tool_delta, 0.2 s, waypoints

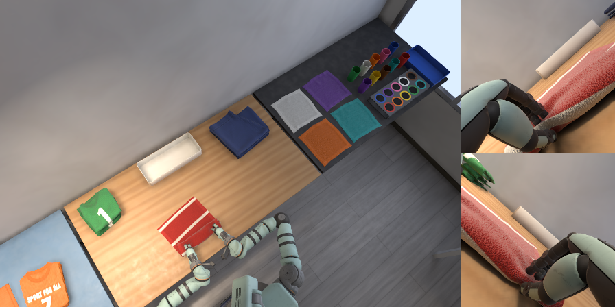R 10 1862 326, -40 85 35, -50 -52 69, 12, tips 13 24 105, 18 47 107, 3 51 106. L -125 1861 229, -22 85 48, 52 52 -68, 14, tips 13 -24 105, 18 -50 106, 4 -51 106. Base. Camera 2662, 5 92 39, 100 -5 0

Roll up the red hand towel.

R500500502500500500488t501521494i498486494m500492497 L500499502500500500486t500499500i500507499m500506500
